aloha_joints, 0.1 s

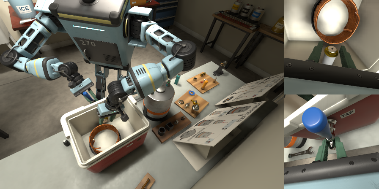R joints 82 25 -87 121 38 -56 63, 391 75 916, 31 64 -70, 68 -67 -32, 20. L joints 118 48 -113 108 92 -52 -79, 493 186 925, 15 -30 -94, 66 -68 32, 45. Torso joints 457. Base. Camera 807 392 1542, -64 -8 -76, -19 98 6
[2.062, 0.846, -1.976, 1.891, 1.600, -0.914, -1.382, 0.41, 1.431, 0.442, -1.518, 2.118, 0.666, -0.982, 1.094, 0.18, 0.457, 0.000, 0.000, 0.000]

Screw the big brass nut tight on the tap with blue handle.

[2.099, 0.610, -2.014, 1.649, 1.815, -1.240, -1.410, 0.41, 1.506, 0.293, -1.636, 2.143, 0.455, -1.317, 1.117, 0.00, 0.457, 0.000, 0.000, 0.000]
